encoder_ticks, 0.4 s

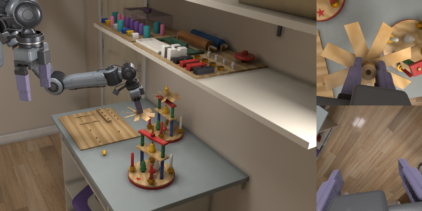R joints 141 -7 133 76 73 57 -147, 541 -374 662, 0 0 -100, 0 -100 0, 94. L joints 29 9 4 78 11 -93 5, 626 385 281, 24 12 -96, 40 -92 -1, 25. Torso joints 768. Base. Camera 1068 -1207 1043, -19 89 -41, 97 23 4
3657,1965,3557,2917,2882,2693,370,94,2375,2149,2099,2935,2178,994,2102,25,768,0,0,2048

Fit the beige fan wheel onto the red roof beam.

3657,1965,3557,2917,2882,2693,370,94,2497,2127,1975,2845,2217,973,2198,0,768,0,0,2048
